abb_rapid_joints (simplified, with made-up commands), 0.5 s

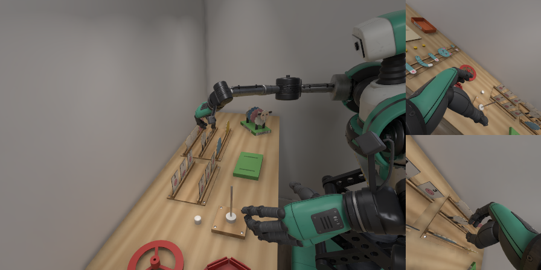R joints 98 -3 -77 54 33 -100 41, 656 -19 158, -7 -51 -85, 100 -8 -4, 20, tips 15 29 124, 23 64 126, 6 64 125, -10 40 66, -21 39 60. L joints 5 27 69 132 76 -98 61, 365 444 237, 57 -69 -45, -69 -70 20, 96, tips 15 12 123, 21 -106 124, 4 -106 125, -13 -107 122, -28 -104 102. Torso joints 179. Base. Camera 366 808 561, 32 -83 -45, -94 -34 -4
T_ROB_R: MoveAbsJ [98.4,-3.3,-76.8,53.5,33.3,-100.3,41.2], v10, fine, tool0;
T_ROB_R: g_MoveTo 19.8;
T_ROB_R: Set_thumb [15.0,29.3,124.3];
T_ROB_R: Set_index [23.3,63.8,125.8];
T_ROB_R: Set_middle [6.0,64.5,125.2];
T_ROB_R: Set_ring [-9.7,39.9,65.9];
T_ROB_R: Set_little [-21.3,39.1,59.6];
T_ROB_L: MoveAbsJ [5.0,27.2,69.4,132.1,76.0,-98.1,61.3], v10, fine, tool0;
T_ROB_L: g_MoveTo 96.0;
T_ROB_L: Set_thumb [15.1,12.0,123.1];
T_ROB_L: Set_index [21.1,-105.6,124.2];
T_ROB_L: Set_middle [4.0,-106.2,125.3];
T_ROB_L: Set_ring [-12.6,-106.9,121.5];
T_ROB_L: Set_little [-28.1,-104.4,102.2];
Set_torso [178.8];
Set_base [0.0,0.0,0.0];

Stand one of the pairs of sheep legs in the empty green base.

T_ROB_R: MoveAbsJ [98.5,-3.8,-76.9,53.3,33.3,-100.5,41.3], v150, fine, tool0;
T_ROB_R: g_MoveTo 20.0;
T_ROB_R: Set_thumb [15.2,29.8,124.4];
T_ROB_R: Set_index [23.3,63.9,125.8];
T_ROB_R: Set_middle [6.0,64.6,125.3];
T_ROB_R: Set_ring [-9.8,40.1,65.6];
T_ROB_R: Set_little [-21.1,39.2,59.7];
T_ROB_L: MoveAbsJ [5.0,27.2,69.7,131.6,76.2,-98.1,60.8], v150, fine, tool0;
Set_base [41.3,-95.4,5.5];
